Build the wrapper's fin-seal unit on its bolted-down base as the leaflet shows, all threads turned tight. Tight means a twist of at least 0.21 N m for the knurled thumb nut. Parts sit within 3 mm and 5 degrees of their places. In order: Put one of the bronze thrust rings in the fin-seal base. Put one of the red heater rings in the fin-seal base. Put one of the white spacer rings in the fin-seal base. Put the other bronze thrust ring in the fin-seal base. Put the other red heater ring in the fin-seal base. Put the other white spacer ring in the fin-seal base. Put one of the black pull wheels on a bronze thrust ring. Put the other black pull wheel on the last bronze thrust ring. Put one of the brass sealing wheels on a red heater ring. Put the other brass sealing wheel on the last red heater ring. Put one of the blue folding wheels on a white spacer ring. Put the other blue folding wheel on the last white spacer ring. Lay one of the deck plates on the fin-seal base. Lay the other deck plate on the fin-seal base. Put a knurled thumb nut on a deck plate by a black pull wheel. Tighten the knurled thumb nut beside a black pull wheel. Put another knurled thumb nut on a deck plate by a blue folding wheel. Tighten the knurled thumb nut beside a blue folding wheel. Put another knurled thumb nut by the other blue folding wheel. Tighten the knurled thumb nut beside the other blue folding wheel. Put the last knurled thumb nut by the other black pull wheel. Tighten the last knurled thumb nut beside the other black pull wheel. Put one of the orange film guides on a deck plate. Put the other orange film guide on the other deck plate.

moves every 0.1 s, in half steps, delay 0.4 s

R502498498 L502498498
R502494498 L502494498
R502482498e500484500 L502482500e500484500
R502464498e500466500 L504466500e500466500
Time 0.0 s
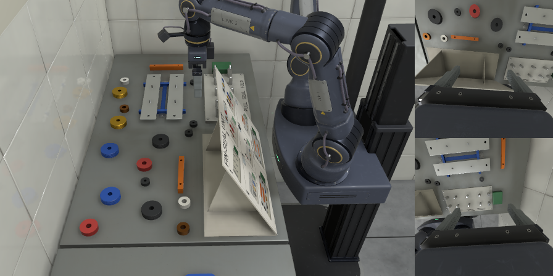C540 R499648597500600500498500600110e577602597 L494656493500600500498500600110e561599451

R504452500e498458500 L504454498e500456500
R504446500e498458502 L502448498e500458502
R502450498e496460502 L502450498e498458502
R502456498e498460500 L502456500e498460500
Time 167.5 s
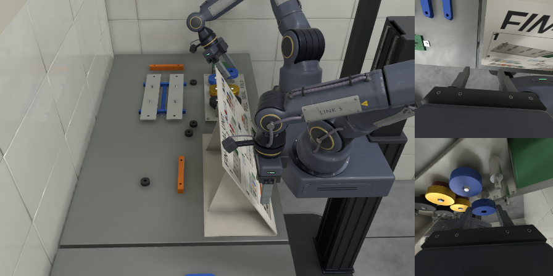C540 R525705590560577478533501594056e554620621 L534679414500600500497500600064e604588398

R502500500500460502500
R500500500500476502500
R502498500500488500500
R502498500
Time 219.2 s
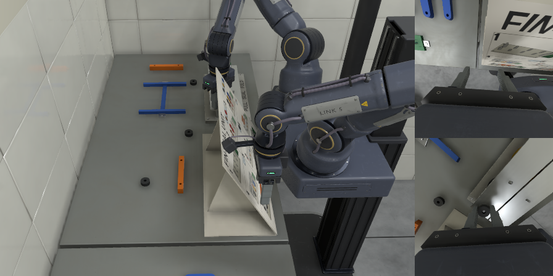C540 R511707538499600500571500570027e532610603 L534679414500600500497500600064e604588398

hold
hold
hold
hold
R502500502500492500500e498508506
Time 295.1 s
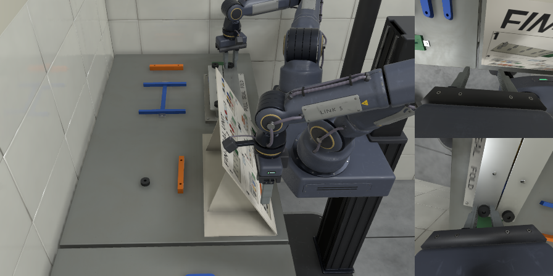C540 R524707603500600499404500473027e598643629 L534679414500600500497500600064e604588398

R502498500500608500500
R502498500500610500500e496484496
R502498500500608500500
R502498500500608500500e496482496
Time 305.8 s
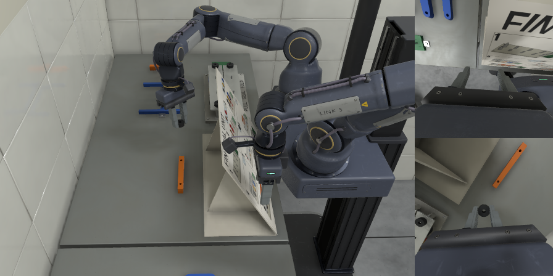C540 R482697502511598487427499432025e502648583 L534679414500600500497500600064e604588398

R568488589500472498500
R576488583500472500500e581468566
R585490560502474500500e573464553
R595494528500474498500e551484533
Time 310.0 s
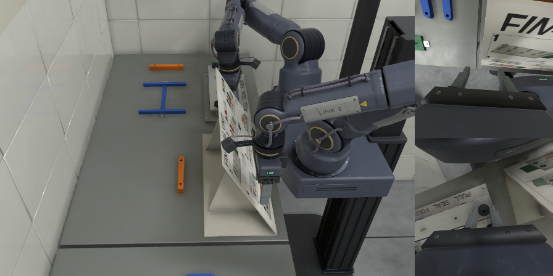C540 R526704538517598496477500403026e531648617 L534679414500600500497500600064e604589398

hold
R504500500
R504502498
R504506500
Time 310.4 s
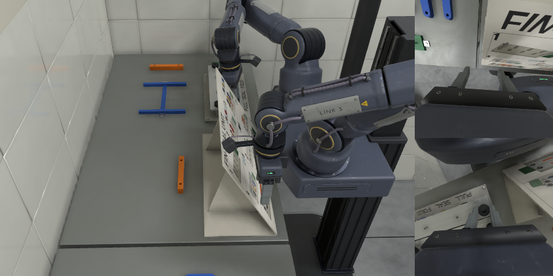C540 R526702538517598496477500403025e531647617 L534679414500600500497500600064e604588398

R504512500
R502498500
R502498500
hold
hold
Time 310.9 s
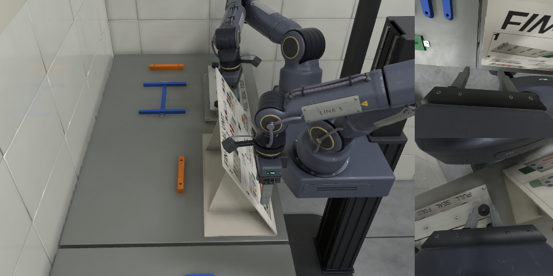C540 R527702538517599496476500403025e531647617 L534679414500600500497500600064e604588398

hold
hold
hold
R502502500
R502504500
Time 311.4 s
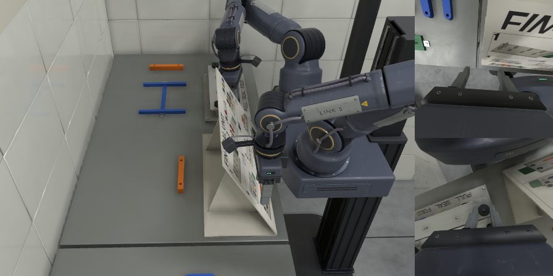C540 R527702538517598496477500403025e531646617 L534679414500600500497500600064e604588398

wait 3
R502504500
hold
R502504502
hold
R504504500
hold
hold
R504504498
R502504496
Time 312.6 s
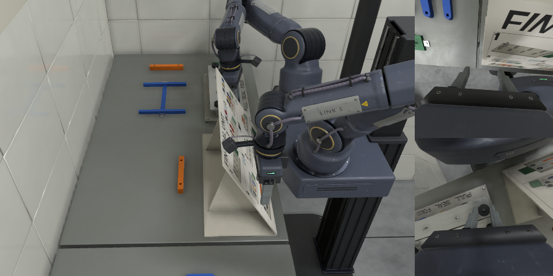C540 R527702538517598496477500403025e531646617 L534679414500600500497500600064e604588398

R500504498
R500504500498500500500
R498504500
hold
R498504504
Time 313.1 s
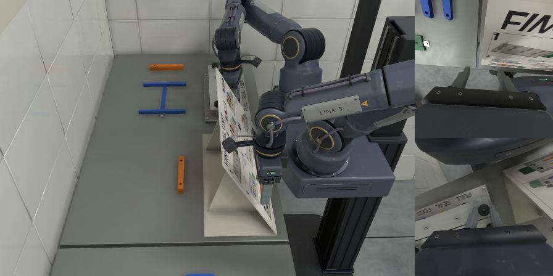C540 R527702538517599496476500403025e531646617 L534679414500600500497500600064e604588398

hold
R498504504
R502500502
R504500502
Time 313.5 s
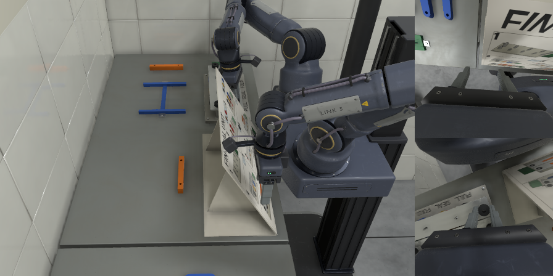C540 R527702538517598496477500403025e531646617 L534679414500600500497500600064e604588398

R504502500
R504506500
R502506500
R502504500
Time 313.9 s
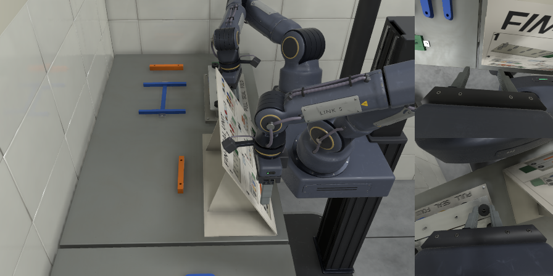C540 R526703538517598496477500403025e532647617 L534679414500600500497500600064e604588398

R502504502
R502504502
R502506502
R502508500
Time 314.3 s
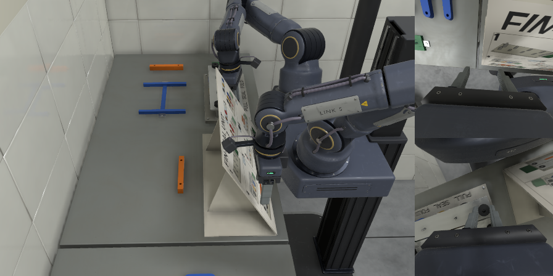C540 R526704538517598496476500403025e532647617 L534679414500600500497500600064e604588398

hold
hold
R502506500
R502504500498500500500
hold
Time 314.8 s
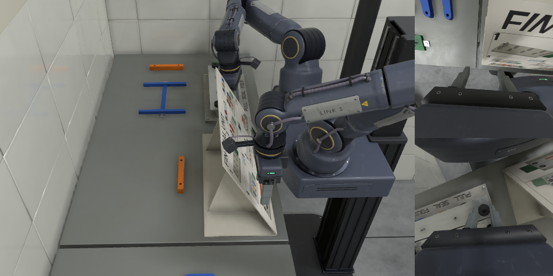C540 R526704538517598496476500403025e532647617 L534679414500600500497500600064e604588398

R502500500500500500500
hold
hold
hold
hold
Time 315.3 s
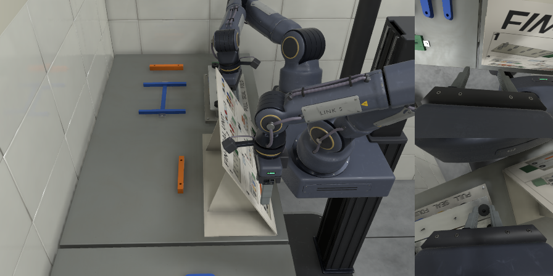C540 R526704538517598495476499403025e532648617 L534679414500600500497500600064e604588398

R502490500
R502482500
R502480500
hold
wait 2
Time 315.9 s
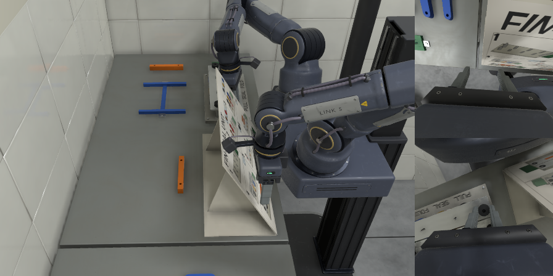C540 R526704538517598495476499403025e532647617 L534679414500600500497500600064e604588398

hold
hold
hold
R502502500
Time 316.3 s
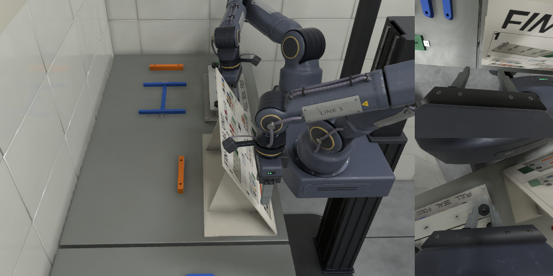C540 R526701538517598495476499403025e532645617 L534679414500600500497500600064e604588398

hold
hold
hold
R502500500
R502506500
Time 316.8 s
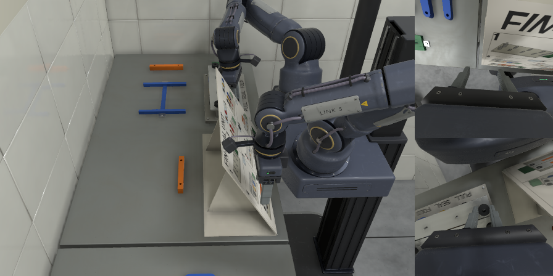C540 R526702538517598495476499403025e532646617 L534679414500600500497500600064e604588398

R502510500
R500510500
R502506500
R502506500 L502500500
hold
R502500500
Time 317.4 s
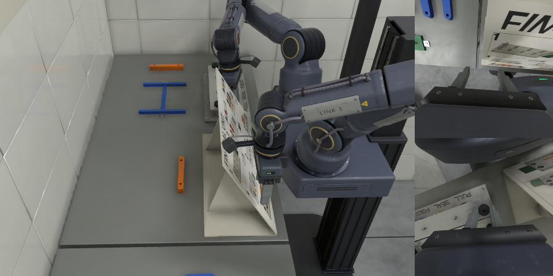C540 R526703538517598495476499403025e532647617 L534679414500600500497500600064e604588398

hold
hold
hold
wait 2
R502500500500500500512
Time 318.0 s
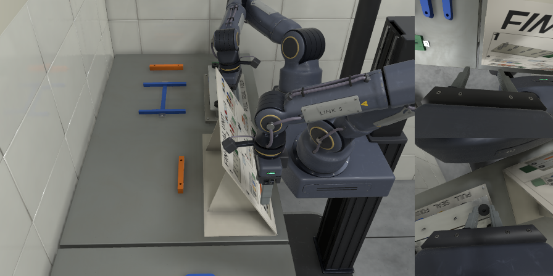C540 R526704538517598495476499403025e532647617 L534679414500600500497500600064e604588398

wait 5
R500494500500496502500
R500484502502484504500
R500476502502468508500
R500476500500450512500
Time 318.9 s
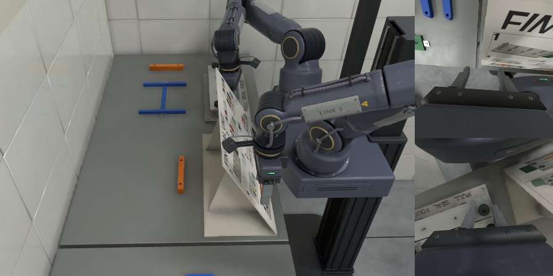C540 R526704538517598495476499403037e532647617 L534679414500600500497500600064e604588398

R502482502500440514500e488500490
R502486502498436516500
R500492500496442516500
R500506498496454512500
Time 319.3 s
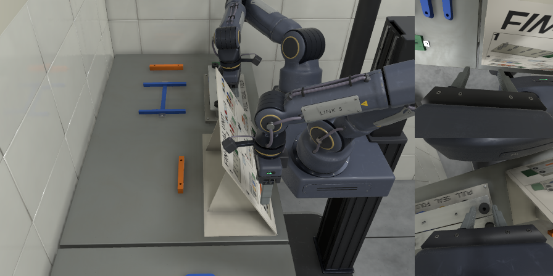C540 R526701538514599498489500401037e531644616 L534679414500600500497500600064e604588398

R502516498498468506500
R502512500498484502500
hold
hold
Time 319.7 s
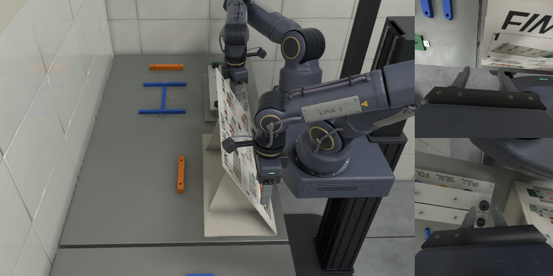C540 R526698538505600501528500404037e530644616 L534679414500600500497500600064e604588398

R502510500e498512498
R502522500e496522496
R502528500
R502524500
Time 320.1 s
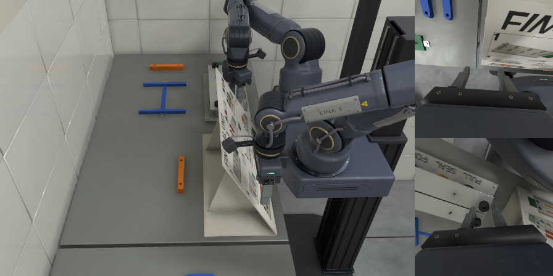C540 R526700538500600500547500412037e530647616 L534679414500600500497500600064e604588398

R504514500
L502498500
hold
hold
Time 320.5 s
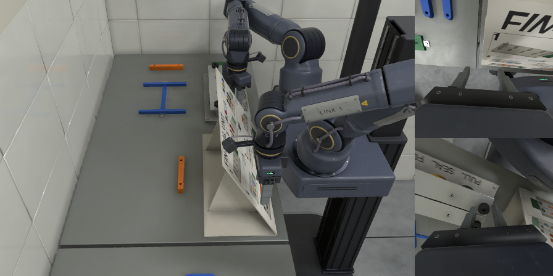C540 R526704538500600500547500412037e529650616 L534679414500600500497500600064e604588399

hold
hold
R500500500500500502463
hold
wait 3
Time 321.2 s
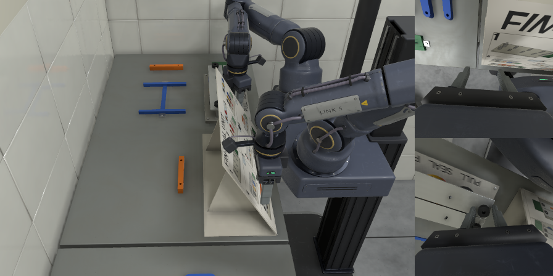C540 R526706538500600500547500412037e530652616 L534679414500600500497500600064e604588399

hold
R502498500500524500500
R502500500500564500500e500490498
R502500500500590500500e500490498
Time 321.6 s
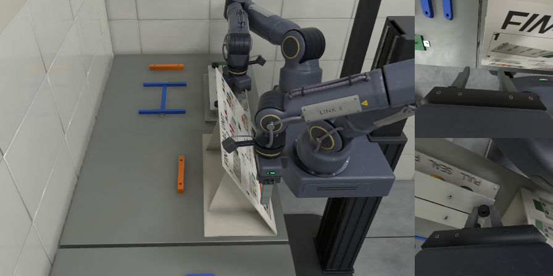C540 R526706538500600500547500412026e530651616 L534679414500600500497500600064e604588399

R502500500500598500500
R502500500500602500500e500486498
R502500500500602500500
R502500500500602500500e500486498
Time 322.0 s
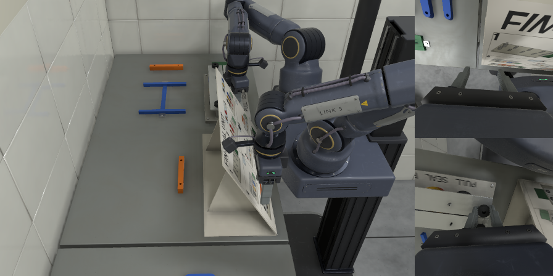C540 R526706538500600500518500402025e530650616 L534679414500600500497500600064e604588398

R502500500500602500500
R502500500500602500500e502486502
R502500500500602500500
R502500500500602500500e502486502
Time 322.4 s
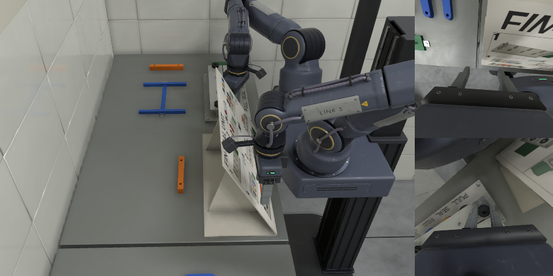C540 R526706538500600500445500417025e530647616 L534679414500600500497500600064e604588398

R502500500500602500500
R502500500500600500500e502486500
R502500500500600500500
R502500500500602500500e502486500
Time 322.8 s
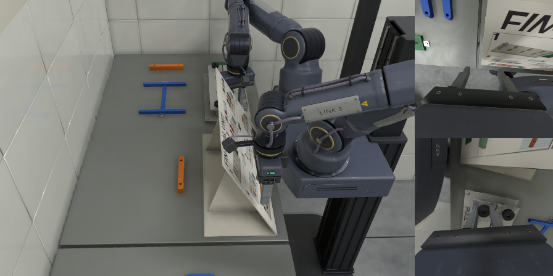C540 R526706538500600500402500478025e530643616 L534679414500600500497500600064e604588398

R502500500500600500500
R502500500500604500500e502484498
R502500500500604500500
R502500500500604500500e504482500
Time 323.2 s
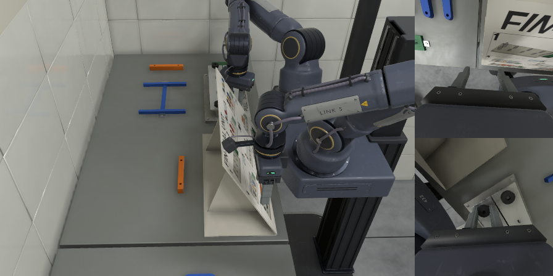C540 R526706538500600500414500550025e531639616 L534679414500600500497500600064e604588398

R502500500500600500500e502486498
R502500500500600500500
R502500500500602500500e504480496
R502500500500604500500
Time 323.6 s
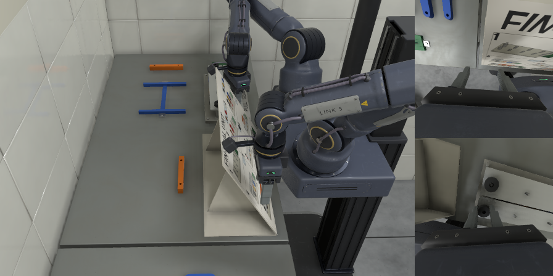C540 R526706538500600500474500596025e531636615 L534679414500600500497500600064e604588398

R502500500500602500500e504482496
R502500500500602500500e502484496
R502500500500602500500
R502500500500580500500e502484496
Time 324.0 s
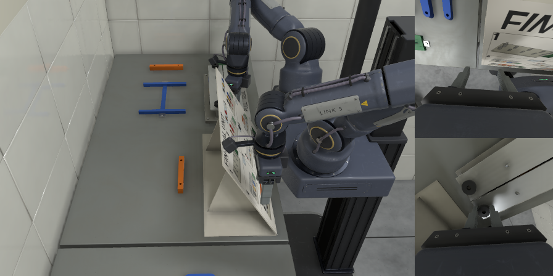C540 R526706538500600500538500593025e532631614 L534679414500600500497500600064e604588398

R502500500500540500500
hold
hold
R502498500500498500511
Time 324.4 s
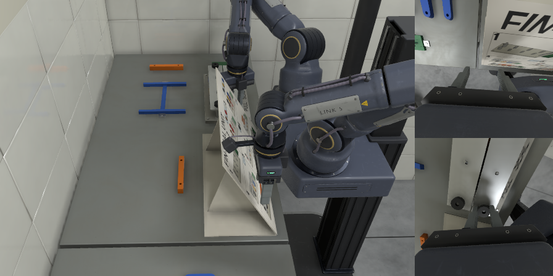C540 R526706538500600500594500533025e533627613 L534679414500600500497500600064e604588398

hold
R502498500500500500500
hold
R502500500500492500500
R502500500500454500500e498512504
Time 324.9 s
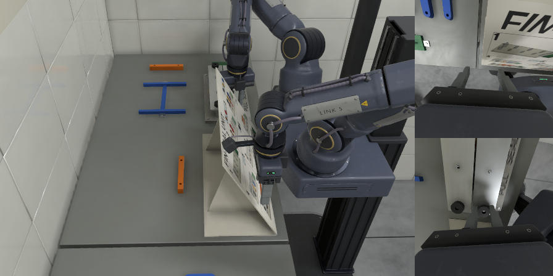C540 R526706538500600500597500525025e533626613 L534679414500600500497500600064e604588398

R502500500500416500500
R500500500500398500500e494524504
R500498502500392500500
R502498500500390500500e496526506
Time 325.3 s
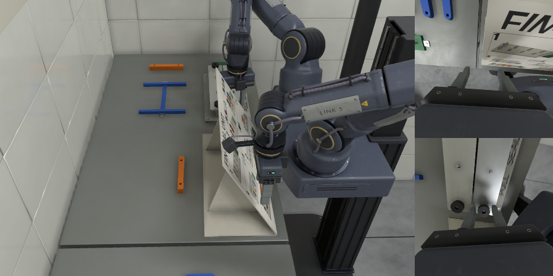C540 R526706538500600500596500527036e533626613 L534679414500600500497500600064e604588398

R502500500500392500500
R502500500500392500500e494524502
R502498502500390500500
R502500500500392500500e496522506
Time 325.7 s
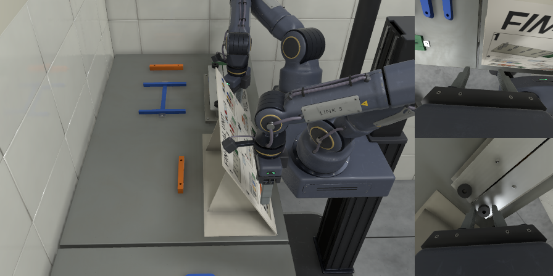C540 R526706538500600500547500588036e532630614 L534679414500600500497500600064e604588398

R502500500500392500500
R500500500500392500500e494522500
R502498500500392500500
R502498500500394500500e496520502
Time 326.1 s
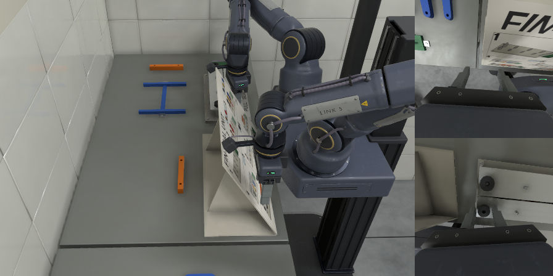C540 R526706538500600500468500595036e532635615 L534679414500600500497500600064e604588398

R502500500500394502500
R502500500500390500500e496522504
R502498502500390500500
R500500500500390500500e496522502
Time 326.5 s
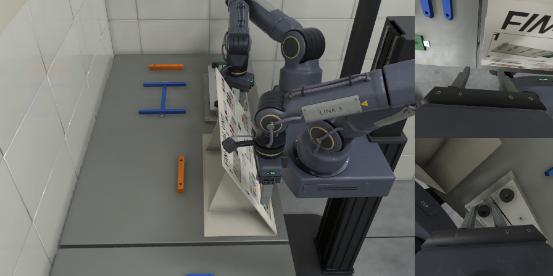C540 R526706538501600500410500543036e531639616 L534679414500600500497500600064e604588398

R500500500500390502500
R502500500500394500500e496518498
R502498500500392500500
R502498500500394500500e498518502
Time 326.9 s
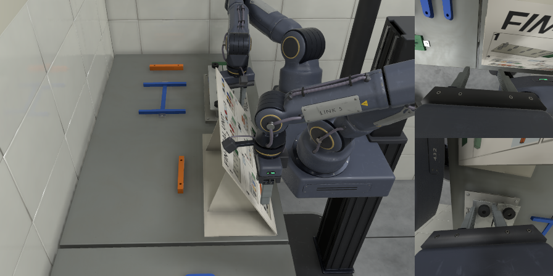C540 R526706538500600500407500464036e530643616 L534679414500600500497500600064e604588398

R502498502500392500500
R502500500500392500500e498516502
R502500500500400500500
R502500500500438500500
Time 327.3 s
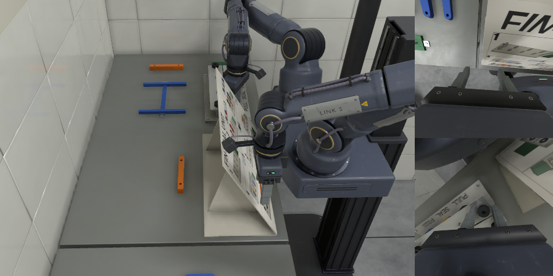C540 R526706538500600500453500412036e530647616 L534679414500600500497500600064e604588398

Re500508502
hold
R502500500498500500500
hold
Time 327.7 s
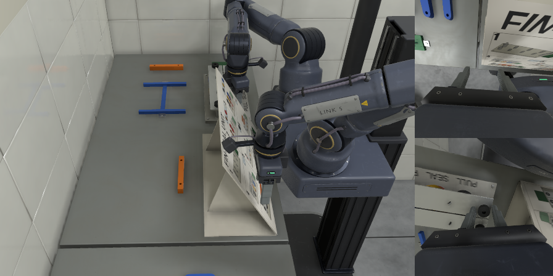C540 R526706538500600500530500404036e529650616 L534679414500600500497500600064e604588398

hold
R502498500500500502464
hold
hold
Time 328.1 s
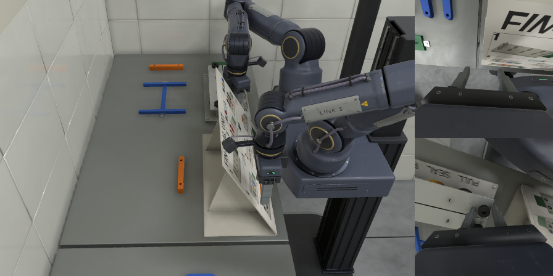C540 R526706538500600500539500408036e530651616 L534679414500600500497500600064e604588398

hold
hold
hold
R502500500500506500500
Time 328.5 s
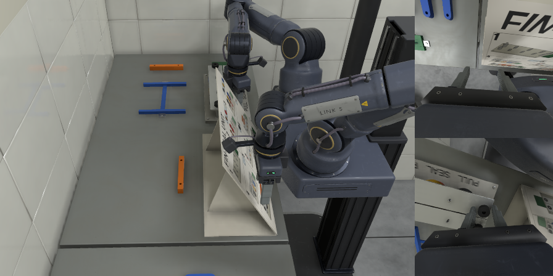C540 R526706538499600500539500408036e530651616 L534679414500600500497500600064e604588398

R502500500500542500500
R502500500500580500500e500486498
R502500500500598500500e500490500
R500500500500602498500
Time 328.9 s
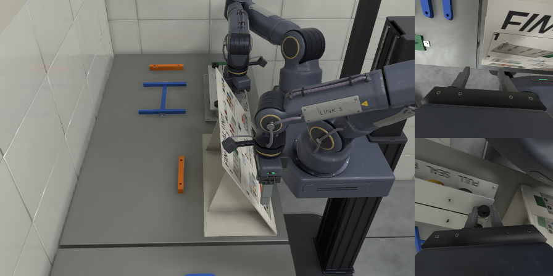C540 R526706538499600500538500408026e530651616 L534679414500600500497500600064e604588398

R500500500500602498500e500486498
R502500500500602500500
R502500500500602500500e502486500
R502500500500602500500e502488500
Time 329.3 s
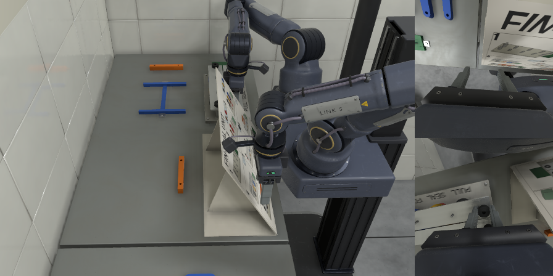C540 R526706538499600500481500402026e530649616 L534679414500600500497500600064e604588398

R502498500500602500500e502488500
R502498500502602500500
R502498500500602500500e502482498
R502498500500600500500
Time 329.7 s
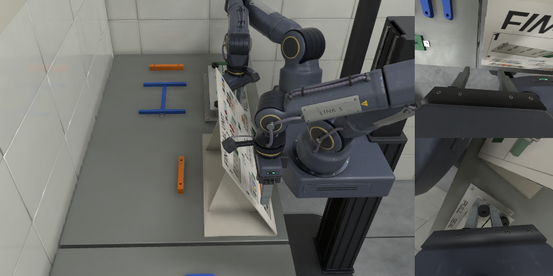C540 R526706538500600500418500442025e530645616 L534679414500600500497500600064e604588398

R502498500500600500500e502484498
R502498500500600500500
R502498500500602500500e502486498
R502498500500604500500
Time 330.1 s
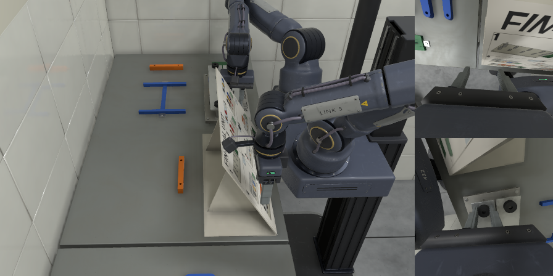C540 R526706538500600500401500515025e531642616 L534679414500600500497500600064e604588398

R502498500500602500500e502484498
R502498500500600500500
R502498500500600500500e504480500
R502498500500602500500e504484498
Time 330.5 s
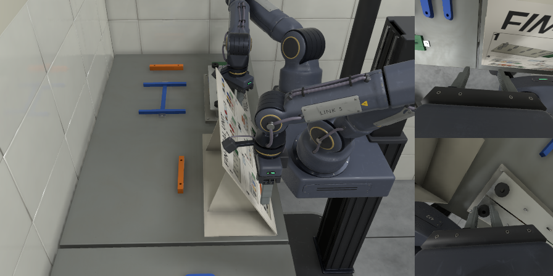C540 R526706538500600500431500572025e531638615 L534679414500600500497500600064e604588398

R502498500500602500500
R502498500500602500500e504480496
R502498500500600500500
R502498500500602500500e502482494
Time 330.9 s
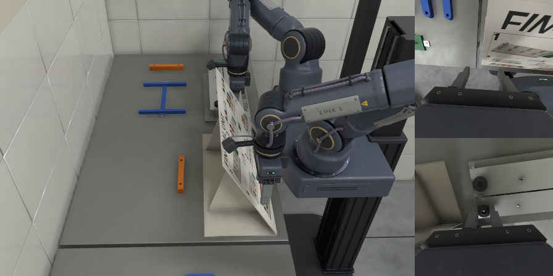C540 R526706538500600500501500600025e532634615 L534679414500600500497500600064e604588398

R502498500500604500500
R502498500500596500500e504482496
R502498500500560500500
hold
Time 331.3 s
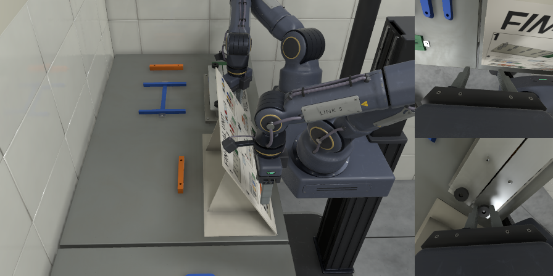C540 R526706538500600500576500565025e532630614 L534679414500600500497500600064e604589398

hold
R502498500500500500500
R502498500500500500511
hold
